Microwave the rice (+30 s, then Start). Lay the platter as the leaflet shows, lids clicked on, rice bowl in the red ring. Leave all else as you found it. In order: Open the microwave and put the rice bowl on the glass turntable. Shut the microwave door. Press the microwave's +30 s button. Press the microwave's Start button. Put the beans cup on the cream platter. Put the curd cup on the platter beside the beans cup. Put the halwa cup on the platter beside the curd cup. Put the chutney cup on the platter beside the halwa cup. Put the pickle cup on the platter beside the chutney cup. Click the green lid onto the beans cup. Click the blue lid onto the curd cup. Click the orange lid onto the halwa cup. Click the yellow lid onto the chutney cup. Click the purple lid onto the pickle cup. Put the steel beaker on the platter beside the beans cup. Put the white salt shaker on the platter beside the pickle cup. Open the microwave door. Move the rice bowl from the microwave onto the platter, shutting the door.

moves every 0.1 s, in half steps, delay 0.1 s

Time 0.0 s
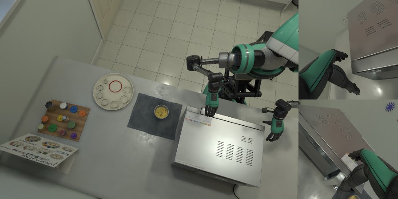C569 R596794354500600500503500400096t515488623i521606624m504606625r487607622l472604602e577801437 L689816319500600501498499600096t515512623i521394624m504394625r487393622l472396602e771783361

hold
B498498504
B493492515
R499500502 B486484529
B480476542
B475471551
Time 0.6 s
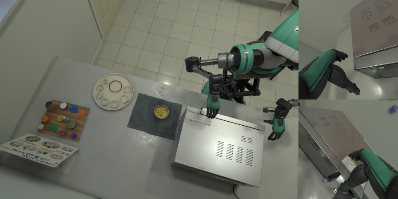C569 R598794351500600501508501400096t515488623i521606624m504606625r487607622l472604602e574801435 L692816322500600501492499600096t515512623i521394624m504394625r487393622l472396602e771783366

B473468557
B473467558
B475469554
B478474547
B483481536
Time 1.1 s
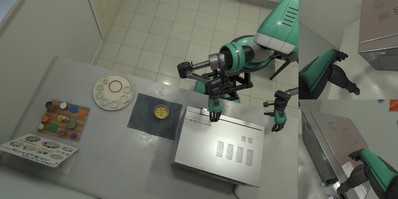C569 R599794345500600500527500404096t515488623i521606624m504606625r487607622l472604602e561801423 L697816335500600501473500596096t515512623i521394624m504394625r487393622l472396602e768783393

B489488521
hold
B496497502
B493496501
L499498502 B488492502
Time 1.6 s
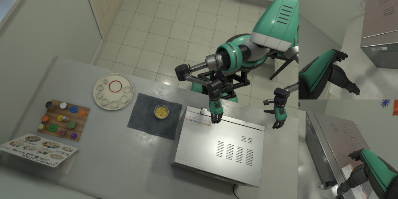C569 R601794344500600501533501405096t515488623i521606624m504606625r487607622l472604602e557801418 L699816338500600501468499595096t515512623i521394624m504394625r487393622l472396602e765783403

B484489502
B480486504
B476484505
B472482506
B469479506
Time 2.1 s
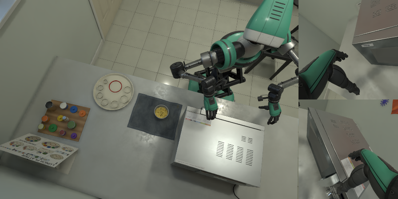C569 R592794350500600501534501406096t515488623i521606624m504606625r487607622l472604602e549801423 L690816346500600501467499594096t515512623i521394624m504394625r487393622l472396602e757783410

B466476507
B463474508
B460473508
B458471508
B456470509
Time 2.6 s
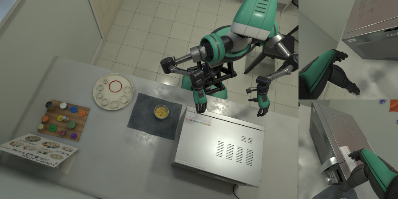C569 R577794362500600501536501407096t515488623i521606624m504606625r487607622l472604602e532801433 L675816360500600501464499593096t515512623i521394624m504394625r487393622l472396602e741783426

B455469510
B454468510
B453467509
B453468509
B453468510
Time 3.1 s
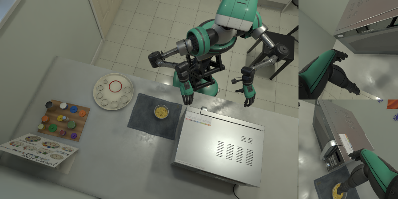C569 R557794375500600501539501408096t515488623i521606624m504606625r487607622l472604602e510801445 L655816377500600501461499592096t515512623i521394624m504394625r487393622l472396602e719783445

B454468510
B455469509
B456470509
B458471509
B460472508
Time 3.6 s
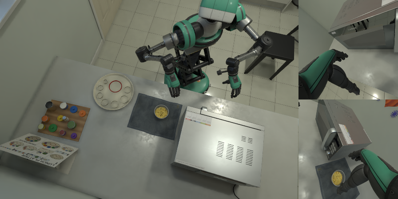C569 R537794388500600501543500410096t515488623i521606624m504606625r487607622l472604602e488801456 L635816394500600501458499591096t515512623i521394624m504394625r487393622l472396602e696783463

B462474507
B465476507
B469478507
B472481506
B475483505
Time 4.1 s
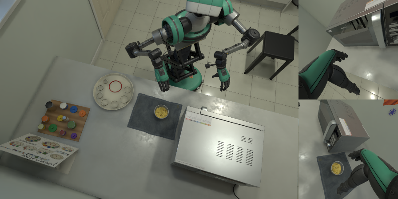C569 R521794398500600500545500411096t515488623i521606624m504606625r487607622l472604602e470801465 L619815406500600501455500590096t515512623i521394624m504394625r487393622l472396602e678783477

B479486504
B483488504
B487492503
B492494502
hold
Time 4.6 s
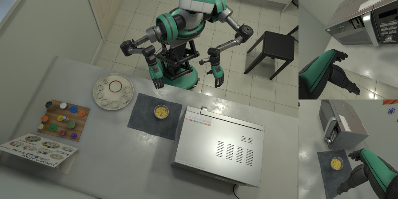C569 R513794403500600500546500411096t515488623i521606624m504606625r487607622l472604602e460801469 L611815412500600501454500589096t515512623i521394624m504394625r487393622l472396602e668783485

hold
hold
hold
hold
hold
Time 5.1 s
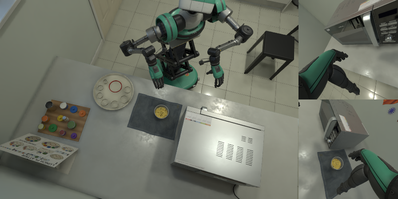C569 R513794402500600501546501411096t515488623i521606624m504606625r487607622l472604602e459801469 L611816412500600501454499589096t515512623i521394624m504394625r487393622l472396602e667783485

hold
hold
hold
hold
R503498497
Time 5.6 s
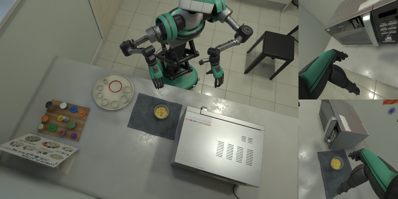C569 R513794402500600501546500411096t515488623i521606624m504606625r487607622l472604602e459801469 L611816412500600501454499589096t515512623i521394624m504394625r487393622l472396602e667783485

R510498491499502497500
R517498485498504495500
R521498478497506492500e506500485
R527496474497508492500e509502478
R531496469495510490500e509496478
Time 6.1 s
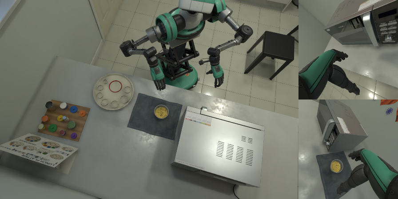C569 R517794399504600499543497410096t515488623i521606624m504606625r487607622l472604602e459800467 L611816412500600501454499589096t515512623i521394624m504394625r487393622l472396602e667783485

R537496465494510489500e506490479
R541494462494512489500e505486476
R544494459493512486500e508488473
R547492456491514486500e508488475
R548492454491516486500e508484473
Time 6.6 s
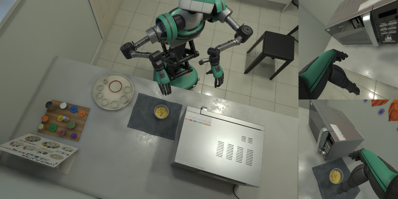C569 R528792389514599494534489406096t515488623i521606624m504606625r487607622l472604602e461797461 L611816412500600501454500589096t515512623i521394624m504394625r487393622l472396602e667783485

R547490452491516486500e508478473
R545490451490516483500e507476477
R542490448488518482500e506474479
R538492448486518481500e508474480
R529490447486518481500e507472483
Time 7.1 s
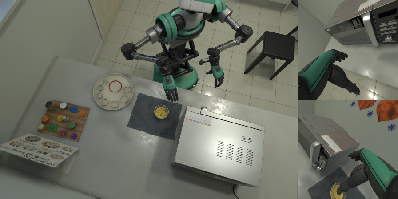C569 R540790376525595483517478404096t515488623i521606624m504606625r487607622l472604602e463790454 L611816412500600501454499589096t515512623i521394624m504394625r487393622l472396602e667783485

R523490447484520481500e505468487
R512490447484520481500e504466491
R503490448483520483500e499466497
R493490448484518481500e497466501
R481490450482518480500e494464510
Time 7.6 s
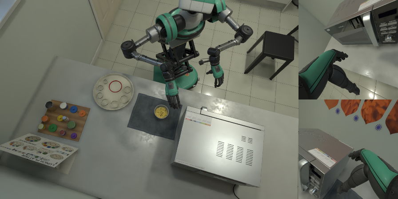C569 R545788361535587466496465406096t515488623i521606624m504606625r487607622l472604602e464781451 L611815412500600501454500589096t515512623i521394624m504394625r487393622l472396602e667783485

R467498453484518481500e490464515
R455498456486518481500e488464519
R446498462487516480500e486472525
R452486470483506472500e486468531
R463490485483494466500e483472538
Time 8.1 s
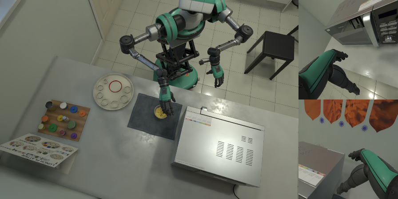C569 R536786349544574450476456414096t515488623i521606624m504606625r487607622l472604602e461773455 L611815412500600501454499589096t515512623i521394624m504394625r487393622l472396602e667783485

R467492498485486462500e484472541
R460500510492484460500e482480547
R445510519499484463500
R434516526505488465500
R430524530511490466500
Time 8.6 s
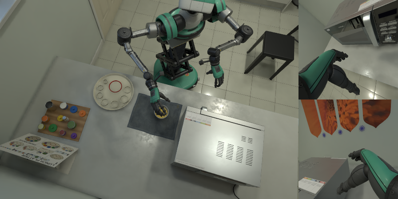C569 R525785350571551452471458414096t515488623i521606624m504606625r487607622l472604602e457767467 L611816412500600501454499589096t515512623i521394624m504394625r487393622l472396602e667783485

R432530536515490467500
R434536541516490470500e488502547
R441538546518490471500e489510545
R447540548520490471500e491514539
R453540548519490473500e494510538
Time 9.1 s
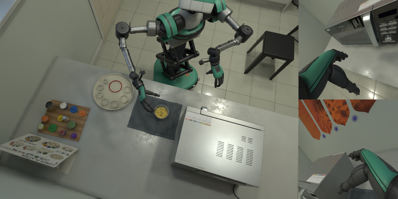C569 R509792360587535464470479407096t515488623i521606624m504606625r487607622l472604602e453767479 L611816412500600501454499589096t515512623i521394624m504394625r487393622l472396602e667783485

R459538544518492477500e495510535
R465534540517494479500e496512526
R473528537516494482500e497510525
R479524532514494486500e498506521
R483520526511496489500e499508514
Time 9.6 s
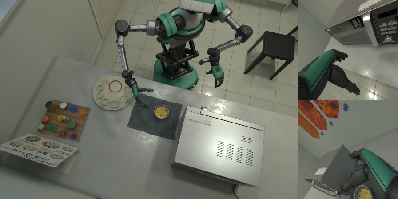C569 R500801371594523474474499404096t515488623i521606624m504606625r487607622l472604602e452770487 L611816412500600501454499589096t515512623i521394624m504394625r487393622l472396602e667783485

R492514516507496492500e499506508
R496508509504498495500
hold
hold
hold
R500502500 L500502500e497510497
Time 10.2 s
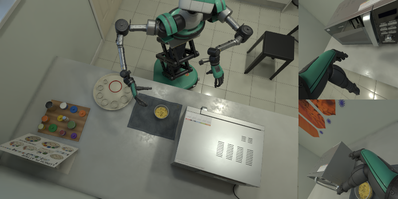C569 R498803374595519477476505403096t515488623i521606624m504606625r487607622l472604602e451772490 L611816412500600501454499589096t515512623i521394624m504394625r487393622l472396602e667783485

R498512499e503492493 L500512500e497532497
R501524498e507492488 L500526500e497556492
R501534498e510502487 L501538498e496572488
R503546499502500501500e511516487 L501550498502500501500e497582486
R501552498e512520485 L501556498e496586488
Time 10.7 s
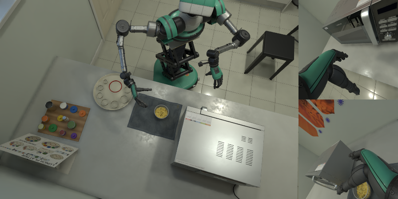C569 R498809374595519477476506403096t515488623i521606624m504606625r487607622l472604602e452771488 L611822412500600501454499589096t515512623i521394624m504394625r487393622l472396602e666793484

R501550498e512522485 L500552500e496580488
R502548501e511524487 L500550500e499574487
R502544501e513524490 L500546500e499570487
R500540500499500502500e513524490 L500542500e498566484
R500540500e514526491 L500540500e498564484
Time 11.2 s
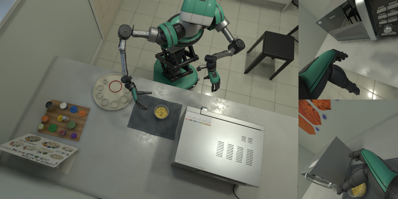C569 R499823373595520477475506403096t515488623i521606624m504606625r487607622l472604602e456777485 L611836411499600501454499589096t515512623i521394624m504394625r487393622l472396602e666813481

R500544500e515528489 L500544500e498568484
R500542500e515528489 L500544500e498568482
R502540501e517528490 L500542500e497568481
R502542501e517528490 L500542500e497566481
R500540500e517528490 L499542502502500501500e499562480
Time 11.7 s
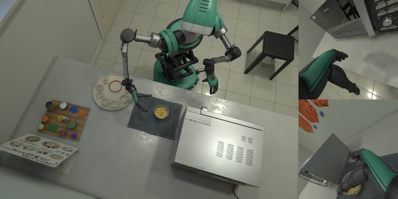C569 R499834373595520477475506403096t515488623i521606624m504606625r487607622l472604602e460784482 L611847411499600501454499589096t515512623i521394624m504394625r487393622l472396602e665831477

R500542500e518528488 L500542500e506550479
R500540500e520528488 L500542500e513538477
R502542501e520528487 L500542500e520530478
R499538502e522528487 L500540500e521524478
R499538502e522528487 L499538502e520522478
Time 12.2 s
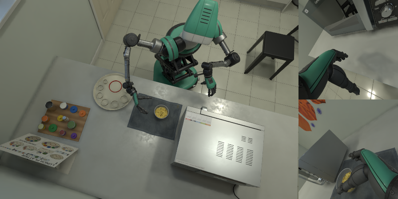C569 R499845373595520477475506403096t515488623i521606624m504606625r487607622l472604602e465791479 L611858411499600502454498589096t515512623i521394624m504394625r487393622l472396602e668843471

R499536502498498499500e525526486 L499536502e520520478
R501532503e527524485 L499532502498500499500e518520477
R501524503e532520489 L499524502e514520475
R499512502498500499500e525510491 Le507510481
R499502502e514500493 L499498502
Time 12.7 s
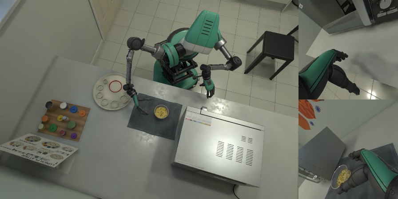C569 R499854374595520477476506403096t515488623i521606624m504606625r487607622l472604602e472797476 L611866411500600501454499589096t515512623i521394624m504394625r487393622l472396602e672848465

hold
R499500504
hold
L503506499500500500500
Ri500501500
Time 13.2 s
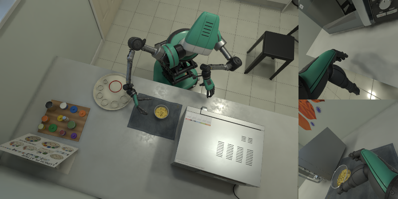C569 R498853374595519477476505403096t515488623i521606624m504606625r487607622l472604602e473797476 L611865412500600501454499589096t515512623i521394624m504394625r487393622l472396602e673848464

R500500500t500496499i500506498m500503499r500501500 L499500502
Rt497487494i500515492m500510494r500506497l500503498
Rt500480488i500518489m500514491r500514491l500507495
Rt503480486i500517488m500520485r500517488l498515488 L500502500
Rt503487489i500511490r500517487l498516485
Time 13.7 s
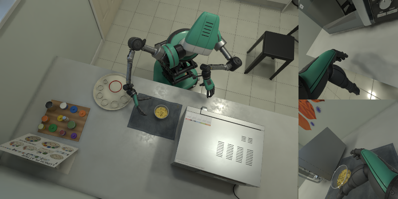C569 R498853374595519477476505403096t514473615i521621616m504617619r487616616l472608600e473797476 L611866412500600501454499589096t515512623i521394624m504394625r487393622l472396602e673849464

Ri500507493m500510492
Rt498498497r500507494
Rt497499499l499504496
R502506501t499500499 L499496497497498501500t500497501i500503501m500504500r500504500l500503502
R507520498t500500499l499504496 L497484490491494505500t500491501i500509501m500509500r500510500l500507504e506480500
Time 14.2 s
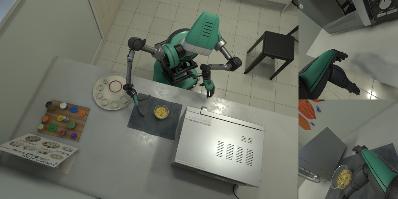C569 R498853374595519477476505403096t514464607i521630607m504630608r487631605l470621588e473797476 L611866412500600501454499589096t515512623i521394624m504394625r487393622l472396602e673849464

R510534497l499503496 L495470481485488511500t500488501i500511501m500512500r500512500l500509505e508462501
R512538498 L491458473480482518500t500489500i500512500m500512500r500512500l501509504e510450502
R510532497 L488452470477478521500t500489500i500511500m500512500r500512500l501510504e507444503
Rl500501499 L488452470474478522500t500497500i500501500m500501500r500506500l500505502e505442504
R502506501500500500500 L489450468474478522500t500484500i500508500m500504500r500506500l500506501e505444504
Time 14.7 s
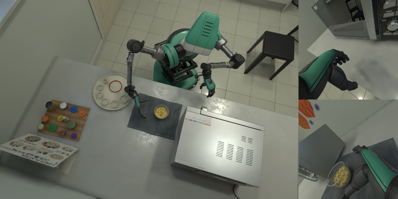C569 R501861373595519477476505403096t515464606i521630607m504630608r487631604l469625584e471801473 L608857405489598484442506581070t515496624i521411626m504411625r488411622l473409608e674839464

L489452468474478522500t500496500i500503500m500503500r500502500e500444504
R500500500 L489452468474478522500t500496500r500503500e492460499
L486450469475478520500t500496500i500503500m500502500e486466497
L486454469477478521500t500501500i500501500m500502500e487460499
L487452467474478522500e484448502
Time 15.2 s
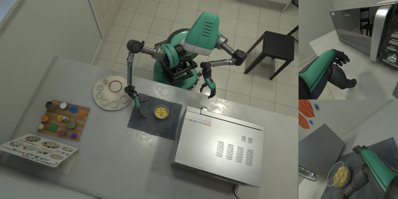C569 R501861373595519477476505403096t515464606i521630607m504630608r487631604l469625583e471801473 L605844395477588459425511565058t515488625i521416626m504414625r488415622l473417611e673827465

L486452469474478522500e483460500
L486454469475478520500t500502500e479476494
L487454467475478520500
L487454467475478520500
L485454468474478522500
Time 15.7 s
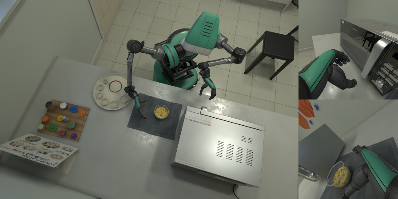C569 R501861373595519477476505403096t515464606i521630607m504630608r487631604l469625583e471801473 L601832386473571436412508547060t515490625i521416626m504415625r488415622l473417611e668818464

L485454468474478522500
L486458471476478518500
L488464476479482515500
L492476482485488511500
L497488490
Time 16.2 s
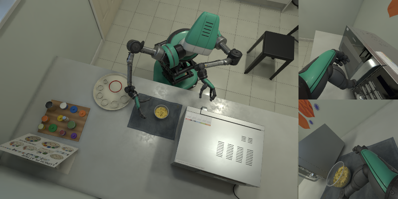C569 R501861373595519477476505403096t515464606i521630607m504630608r487631604l469625583e471801473 L598820378476552418404501529060t515490625i521416626m504415625r488415622l473417611e659817460

hold
hold
hold
Re494510509
Re487524523
R499500502e484534530
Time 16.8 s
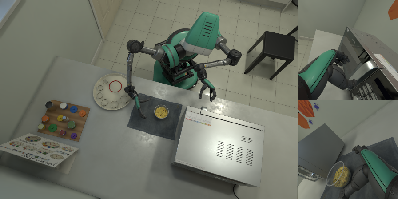C569 R501861373595519477476505403096t515464606i521630607m504630608r487631604l469625583e470802474 L598819377476550417404501528060t515490625i521416626m504415625r488415622l473417611e658817459

Re484538530
Re485538528
R500500500e489530522
Re494516510
hold
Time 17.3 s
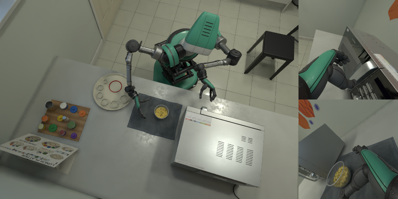C569 R501861373596519477476505403096t515464606i521630607m504630608r487631604l469625583e466811481 L598819377476550417404501528060t515490625i521416626m504415625r488415622l473417611e658817459

hold
hold
hold
R519508495t500504505i500494505m500495504r500495505l501496505 L494508478t500499500r500502500l499498498e488494497
R539516488 L487518456499498502500t500492500i500504500m500502500e474482496
R557524480501500498500i500494505m500495504r500495505l501496505 L480526443t500498500i500502500l499496499e460468497
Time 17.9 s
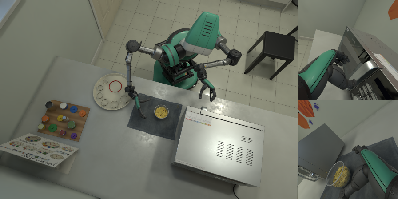C569 R502862373595519477476505403096t515464607i521629608m504630609r487630605l469625584e466812481 L597820375476550417404501528060t515490625i521416626m504415625r488415622l473416611e657817459

R565524478t500503502i500496503m500495504r500495504l501496504 L480526441t500493500i500504500m500503500l500499499e461482495
R563518482t500503502i500497502l501497503 L483520446t500503500i500499500m500501500l500501500e462498492
R557514486t500503502 L487520456i500499500l500500499
R546508486500502500500m500501500 L493510474l500501500
R538506491t500504502i500496502m500498500 L497504490499498502500
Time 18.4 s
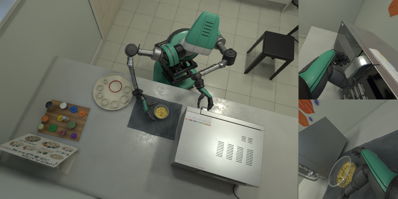C569 R517867368596519478476505403096t515470612i521622614m504622615r487623612l471618591e463819476 L593826361477550417404500527054t515487625i521418626m504418625r488417622l473415609e648814457

R521502495t500499500i500500501m500500501 Ll500501500
Rt500502502i500499501m500498501
R500498500t500509505i500496502m500497501
Rt500501500i500501499m500500499
Rm500501500
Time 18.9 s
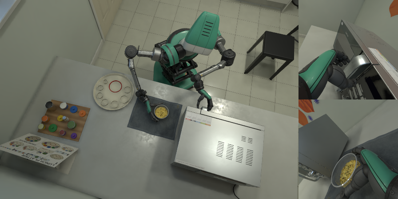C569 R522868367595519477476505403096t515474615i521619615m504621616r487623612l471618591e462821475 L593827360477550416404499526056t515489625i521418626m504418625r488417622l472415609e647815456

Rt500495497
Rt500502502i500495504m500496504r500493504l501496504 Lt500495500i500505500m500506500r500506500l500507500
Rt500511507i500488508m500489507r500488508l501491508 Lt500489500i500511500m500511500r500511500l500512500
Ri500487508m500488508r500488508l501490508 Lt500488500i500512500m500512500r500512500l500513500
Rt500509505i500487507m500487506r500489506l500489508 Lt500489500i500512500m500512500r500512500l500513500
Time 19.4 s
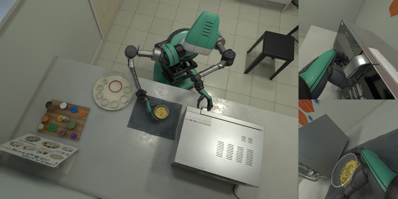C569 R522868367595519477475505403096t515476617i521617618m504617619r487617615l472615594e462821475 L593827360477550416404499526048t515485625i521422626m504423625r488422622l472421609e647815456

Ri500488504m500488503r500487503l500491506 Lt500489500i500513500m500512500r500512500l500512500
Rt500493496i500500499m500488502r500488502l500491506 Lt500489500i500513500m500512500r500512500l500511500
Rt501492494i500501499m500494501r500494501l500492504 Lt500494498i500503499m500503499r500505500l500503500
Rt501497498i500502500m500500501l500497502 Lt502476492i499509496m500506496r500503499
Rt501524508i500492503m500496500 Lt504461482i499516492m500509494r500501499
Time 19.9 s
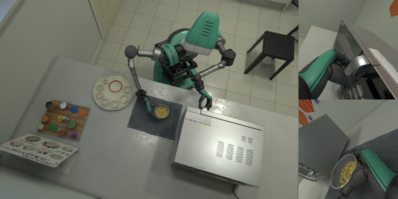C569 R522868367595519477475505403096t515478618i521608622m504600625r488599622l472599605e463822475 L593827360477550416403499526027t515476626i521436627m504434627r487438622l472438609e647815456

Rt501542510i499481505m500491500 Lt505458480i499520491m500512494r501506498
Rt502552506i499476504m500486500 Lt504459480i499522491m501515494r501508497l500501500
Rt501546503i499476504m500483500r500493501 Lt504460481i499522492m501516495l500503500
Rt501548503i500472506m500478499r500492501l500498501
Rt500548502r500492501
